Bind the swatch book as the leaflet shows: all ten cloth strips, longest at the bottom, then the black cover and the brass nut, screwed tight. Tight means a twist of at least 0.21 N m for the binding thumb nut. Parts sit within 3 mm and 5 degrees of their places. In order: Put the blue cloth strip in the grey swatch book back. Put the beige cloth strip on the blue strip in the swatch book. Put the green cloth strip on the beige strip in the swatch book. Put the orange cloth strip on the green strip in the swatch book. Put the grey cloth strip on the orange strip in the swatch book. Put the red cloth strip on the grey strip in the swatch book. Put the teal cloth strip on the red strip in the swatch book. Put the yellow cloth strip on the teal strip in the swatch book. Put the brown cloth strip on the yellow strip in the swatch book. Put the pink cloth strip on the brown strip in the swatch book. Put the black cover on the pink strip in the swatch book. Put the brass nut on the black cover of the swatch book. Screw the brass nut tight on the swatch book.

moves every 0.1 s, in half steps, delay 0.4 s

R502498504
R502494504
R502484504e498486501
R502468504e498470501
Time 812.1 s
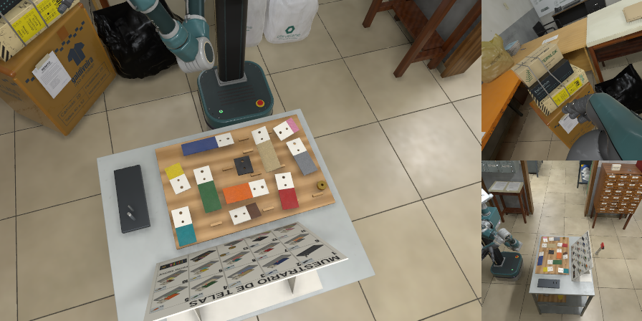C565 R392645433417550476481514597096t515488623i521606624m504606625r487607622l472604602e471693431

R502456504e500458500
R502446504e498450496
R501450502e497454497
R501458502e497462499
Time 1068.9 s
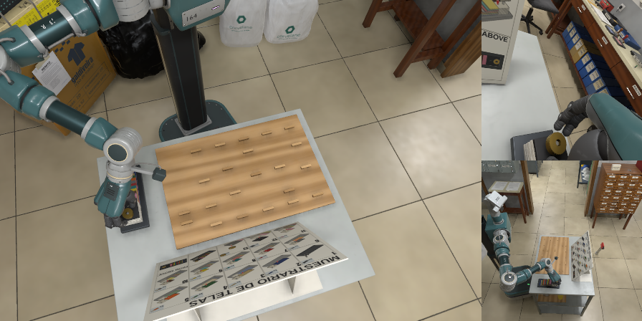C565 R428717313500600501478501403035t515522624i524571625m506572626r490540566l479539559e366640376

hold
hold
hold
hold
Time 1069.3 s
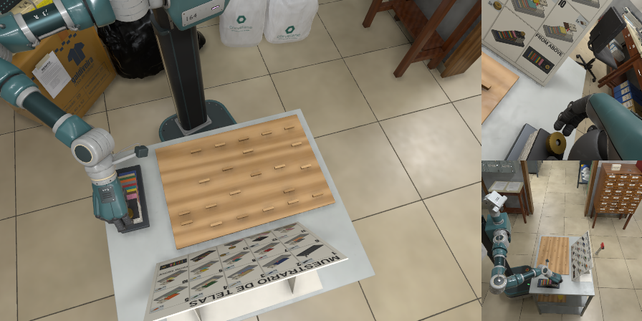C565 R428717313500600500524500403035t515522624i524571625m506572626r490540566l479539559e361640384

hold
hold
R500500504
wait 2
R501498502
Rt500505500i500496500m500495500
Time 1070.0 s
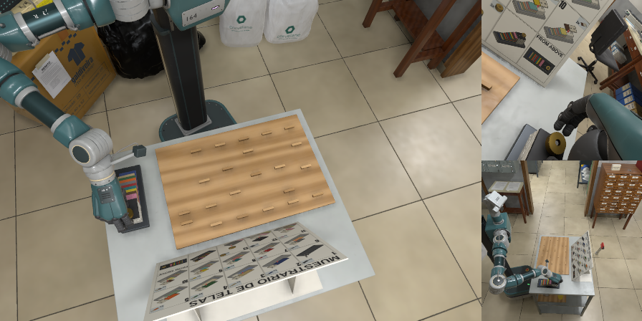C565 R428717313500600500524500403035t515522624i524571625m506572626r490540566l479539559e360640385

Ri500495500
Rt500505500i500495500m500494500
Rt500505500i500495500m500494500
Ri500495500m500494500
Rt500499500i500500499m500494500
R502498504500514500500t500503499i500498499m500499499
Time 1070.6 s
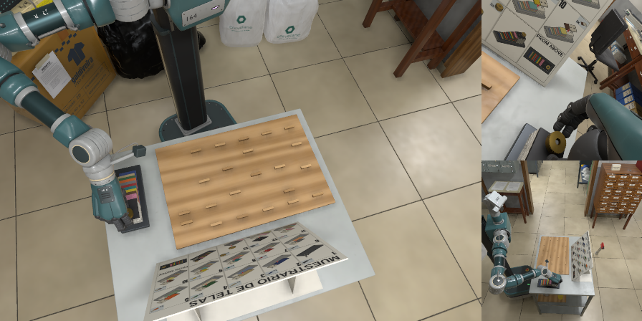C565 R428717313500600500524500403026t515526624i524567625m506567626r490540566l479539559e360640385

R502498504500550500500t501508498i499496499m500498498r500500499l500500499
R502498505498582501500t501513497i499493499m500496498r500500497l501500497
R504498505498598501500t502510498
R505498502497604499500t503510497m500496498r500500497l501501497
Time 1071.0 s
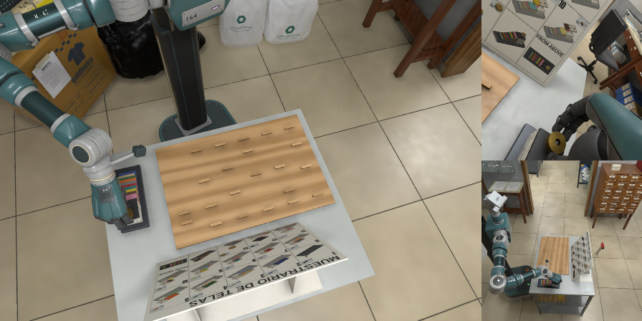C565 R428717313500600500522500403023t515527625i524566625m506562626r490540566l479539559e361640384

R505498502497606499500t503512497i499493498m500496498r500500497
R506496504498608501500t504512497r500500497l500500498
R505496502500608500500r500500497l500500498e582488428
R507498501500606500500l500500498
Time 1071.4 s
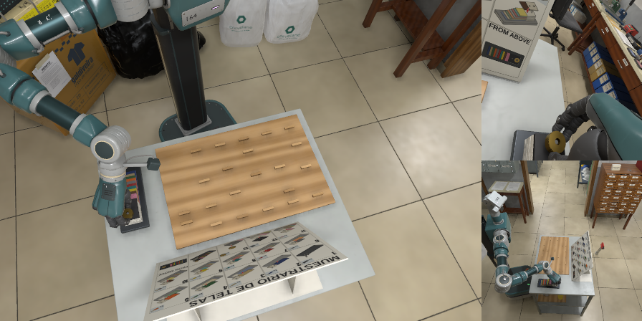C565 R428717314501600500462500407020t513529624i524565626m506562625r490540563l479539557e370641371

R507496501498606501500r500501497l500501498
R504498500500608500500
R504498500500608500500e546510475
R504496500500608500500t505511497r499501499l500501499
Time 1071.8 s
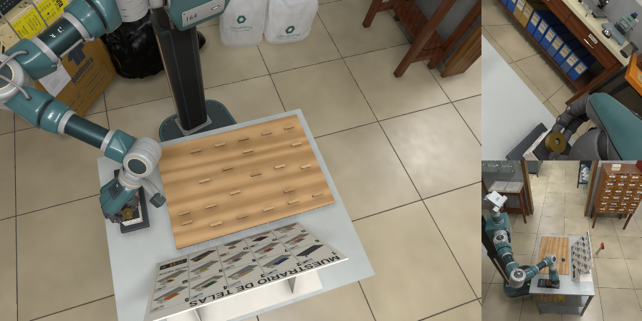C565 R429718314501600500404501472020t513529624i524565625m506562625r491540559l479540553e386640357

R502498499499608498500
R502498499497608499500
R500496500497606499500i498492498r500502499l500500499
R498498501499606498500e489506505
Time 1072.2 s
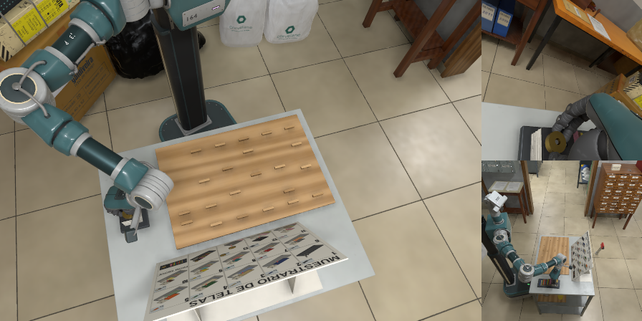C565 R429718314500600500409500541020t513529624i524565626m506562625r491541557l479541552e396643352

R497498499499608498500
R496496500497608499500
R496496502497608499500
R495498502499608498500
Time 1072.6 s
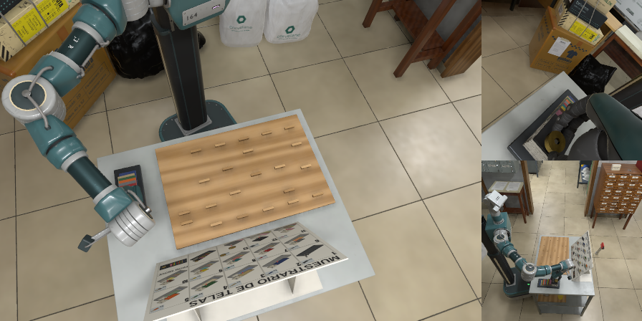C565 R430718313500600500466500594020t514529624i524565626m506561625r490543556l478542551e396645352

R495498504499608498500
R495496504497602499500
R496496506497564499500t506512497m500497499
R498496505499524498500
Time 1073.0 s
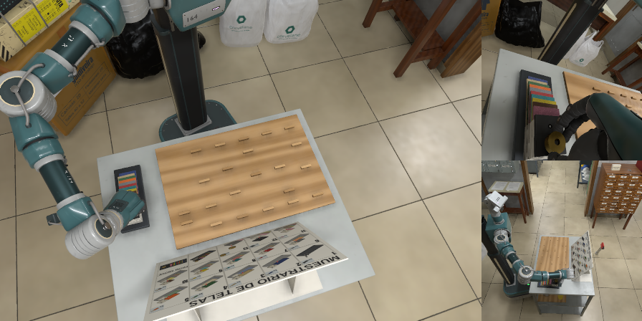C565 R430717312499600500544500590020t514529624i524565625m506561625r490543556l478542551e386646358

hold
hold
R499498507500480500500t504510498i499495499m500498499
R499498507500456500500t501503500i500498500m500499500
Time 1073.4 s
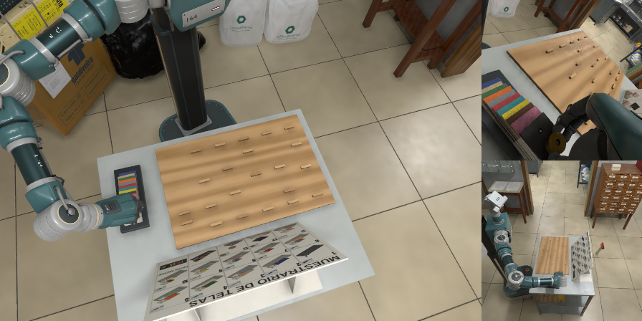C565 R429717312500600500587500550020t514528624i523565625m506561625r490543556l478542551e376644365

R501498506500426500500t500499500i500501500m500501500e556504453
R501498506500400500500t500499500m500502500
R502498504501390502500t500499500i500502500m500502500
R503500503501388502500t500499500i500503500m500502500
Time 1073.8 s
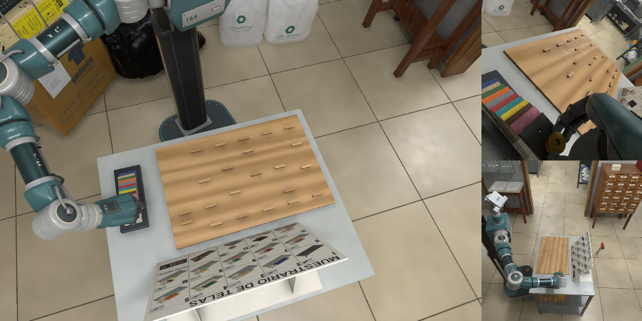C565 R429717312500600500581500558020t515528624i523565626m506561625r490543556l478542551e379645363

R504498505503386501500t500495499i500506500m500507500r500499501l500499501
R504498505503386501500t500496500i500504500m500507500r500499502
R502498504501388502500t500498500r500498506l500499504
R502498504501388502500r500499504e510484493
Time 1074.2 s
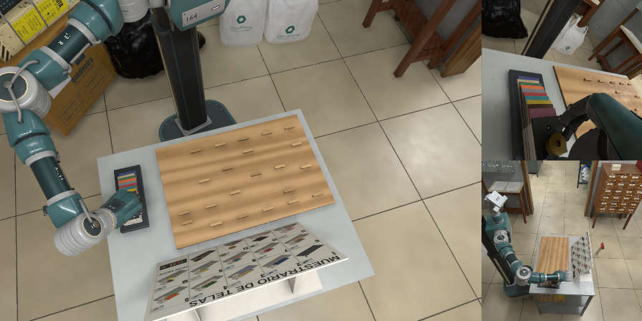C565 R429717313501600499522501598025t515525625i523566626m506564625r490543556l478542551e392646354

R502498504500386500500r500499506l501499506
R500498504500388500500r500499505
R497500503501388502500r500499503l501499504
R497500503501388502500r500500502
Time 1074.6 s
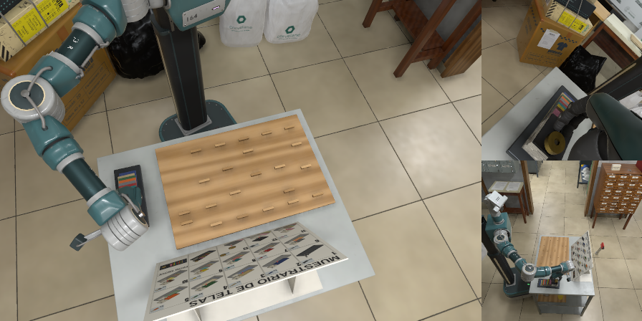C565 R430717313500600500441500580035t514522625i523571626m506571625r490541560l478540553e397644351

R499498503500388500500r500500501
R499498503500390500500
R498498501501390502500e430492554
R498498501501388502500
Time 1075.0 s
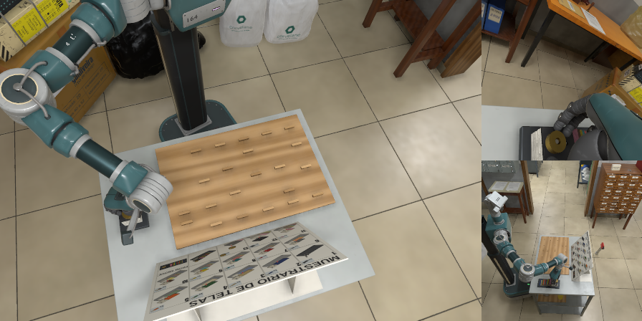C565 R429718314500600500400500497034t515522625i523571626m506571625r490540565l479539559e390641355

R498498501500388500500
R498500501502390499500
R498500501502396499500
R498500501502402499500
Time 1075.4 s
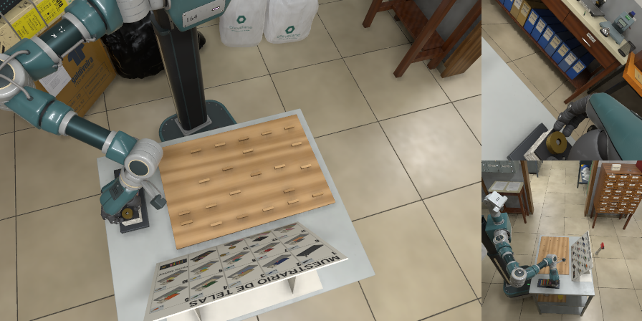C565 R429717314500600501428500430034t515522625i523571626m506571625r490540566l479539560e375640366

R497498499499430498500
R498496496497470497500
hold
hold
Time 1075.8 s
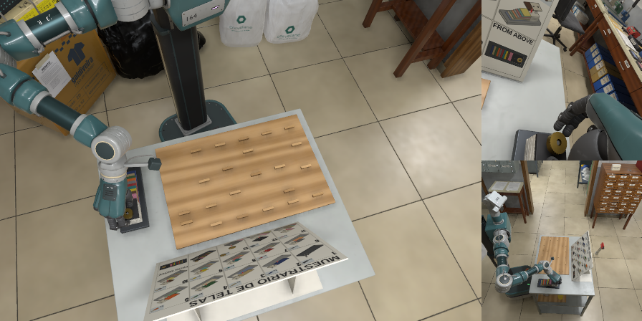C565 R428717314499600501501501400034t515522625i523571626m506571625r490540566l479539560e362640382

R499500503t500501500i500498500
Rt500506500i500494500m501495500
Ri500494500
Rt500505500i500494500m500495500
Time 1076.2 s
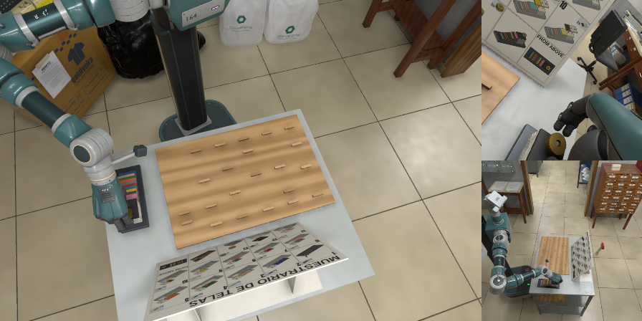C565 R428717313500600499524499403034t515522625i523571626m506571625r490540566l479539560e361640384

Rt501500500i500494500m500495500
Ri500498499m500495500
Rm500495500
R502500504500524500500t500503499i500496499m500499500
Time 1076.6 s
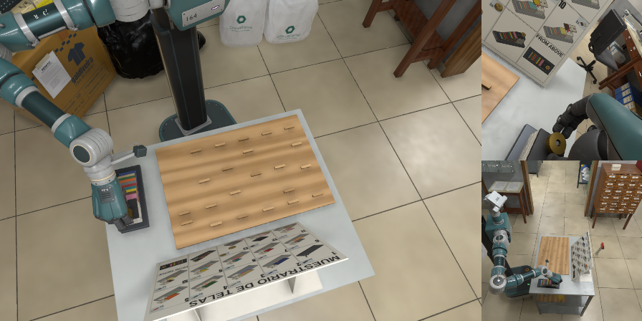C565 R428717313500600499523499403025t515526625i524565626m507566625r490540566l479539560e361640384

R502498505500564500500t500508498i499493499m500499499r500500499l500500499
R502498505500592500500t501511497i499492498m500497498r500500497l501500497
R502498505497602499500t502511498i499492498m499495498
R502498505497606499500t502511498i498491498m499494498r500500497l501501497e565496420
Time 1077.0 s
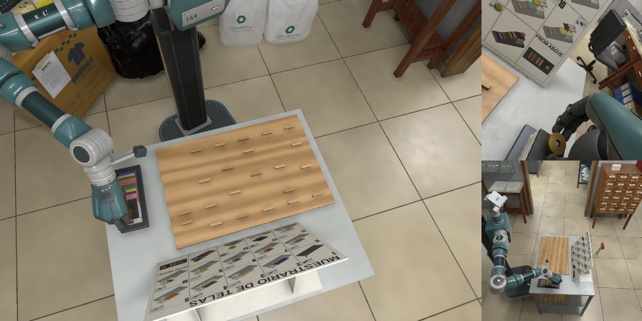C565 R428717313500600500510500400023t515526624i524564626m507563626r490540566l479539560e361640383

R504498505500608500500r500500497
R504498505500608500500i498491497m500494497r500500497l500500498
R505500506500606500500t503511497r500500497l500500498e575500438
R507500506501606502500l500500498
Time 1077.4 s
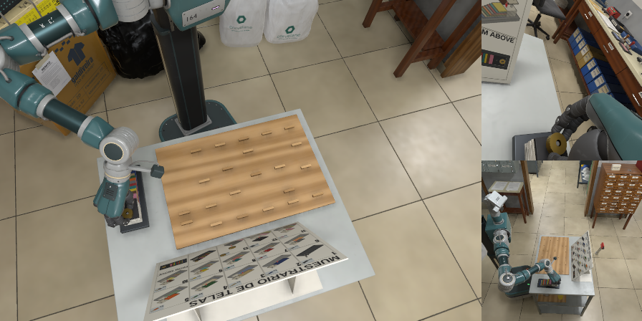C565 R428718314501600500446500416020t514528624i525564626m506563625r490540563l479539556e372640369

R506498504501606502500r500501497l500501498
R506498504500608500500
R506498504499608498500
R505498502499606498500r499501499l500501499
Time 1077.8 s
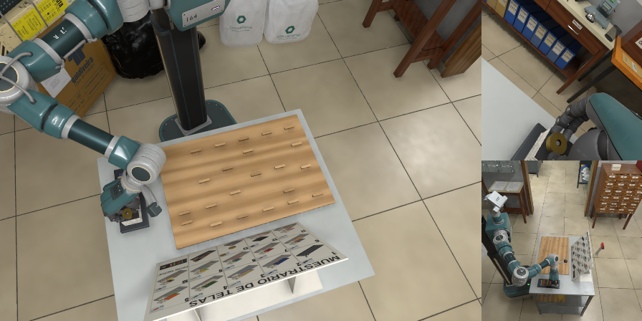C565 R429718314500600499400500490020t515528624i524564626m506563625r490540559l479540553e387640356

R505498502499606498500
R505498502499606498500e513506494
R503500501499606498500i498490497m500495498r500501499l500501499
R503498501499606498500
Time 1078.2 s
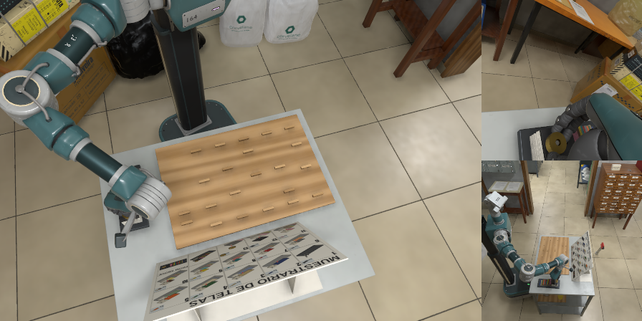C565 R429718314500600499418500557020t515528624i525564626m506563625r490541557l479541552e396643352

R501498502497606499500
R499498503497606499500t500509498i498491498m500497499
R498498501497606499500t500507498i498492498r500501500
R498498501499604498500t500508498
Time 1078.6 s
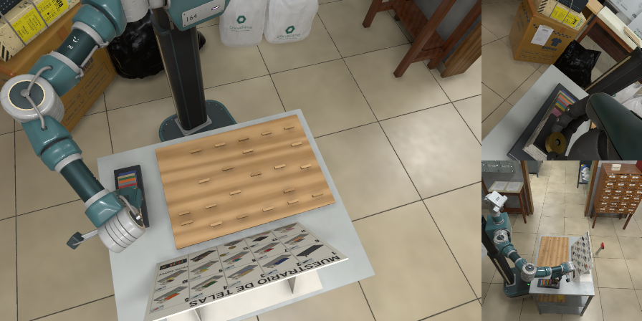C565 R430718313500600500485500599020t516528624i525564626m506562624r490542556l478542551e395645352

R496498502497606499500m500498499
R496498502497586499500t502510498m500497499
R497498503499544498500t502511498i498492498
R499498503500512500500t503512497i498491497m500495498
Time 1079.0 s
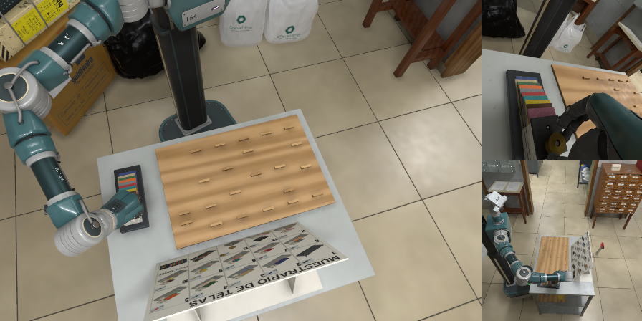C565 R429717312500600500561500580021t515527624i524563626m506562625r490543556l478542551e384646359

hold
hold
R500498504500480500500t501506499i499495499m500497499
R502498504500456500500t500501500i500499500m500499500
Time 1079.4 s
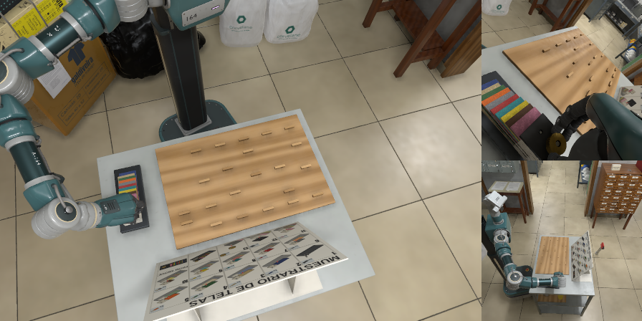C565 R429717312500600500587500549021t514528624i524563626m506563625r490543556l478542551e376644366

R502500504500426500500t500499500i500501500m500501500e556506453
R502500504500400500500t499499500i500502500m500502500
R503498503501390502500t499498500i500502500m500503500
R504500505501388502500t500498500i500502500m500503500
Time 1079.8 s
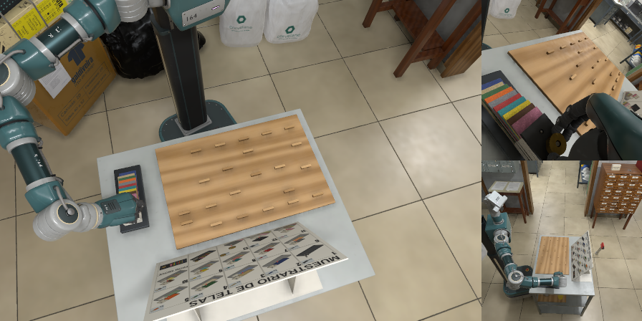C565 R429717312500600500578500562022t515527624i524564626m506563625r490543556l478542551e379645363

R502498505501386502500t500495500i500507499m500506500r500499502l500499501
R502498505501386502500t501497500i500506499r500500504l501498505
R502498505501388502500t501499500i500503499r500499504l501497504e523488487
R502498504501388502500r500497504l501498505
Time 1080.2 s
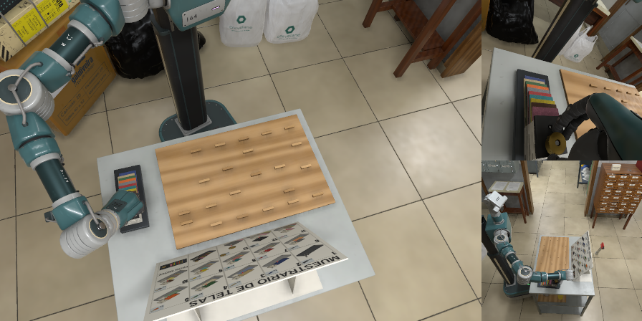C565 R430718313501600499511500599027t514525624i524567626m506566625r490543556l478542551e392646354

R502498504501388502500r500498504l500500503
R500500504501388502500r500499505l500500503
R497500503501388502500
R497498503501388502500m500501500l500500502
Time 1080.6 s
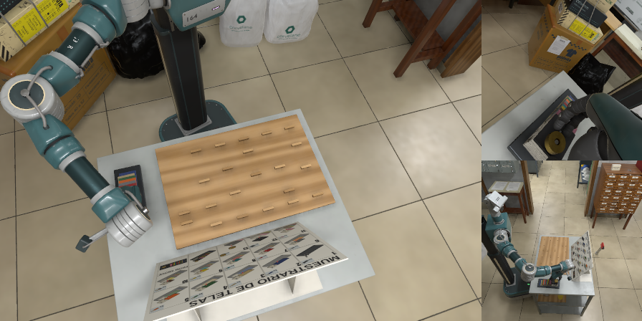C565 R430718313501600500425501566034t515522624i524571625m506571625r490540562l479539556e396644351

R499498503500388500500
R499498503500388500500
R496498502500388500500
R496498502500388500500
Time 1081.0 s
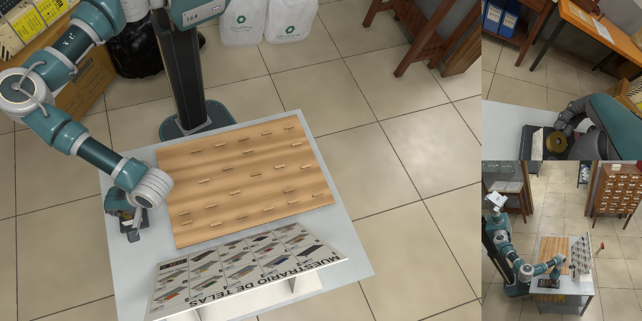C565 R429718314500600500400500497034t515522624i524571625m506571625r490540566l478539559e390642355

R498498501500388500500
R498500501501390502500
R498500501501396502500
R498500501502402499500
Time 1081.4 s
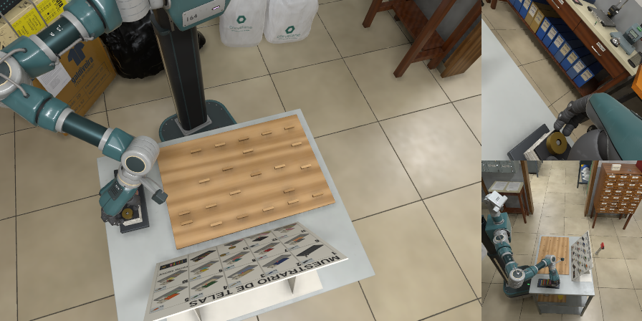C565 R428718314500600500437500423035t515522624i524571625m506572625r490540566l478539560e374641367

R497498499501430497500
R498496496498470496500
R500498500
hold
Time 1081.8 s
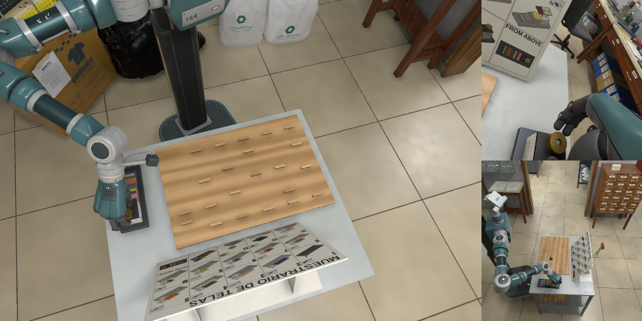C565 R428718314499600501511501401035t515522624i524571625m506572625r490540566l478539560e362640382

Rt500501500i500501500
Rt500505500i500496500m500496500
Rt500505500
Rt500505500m500496500
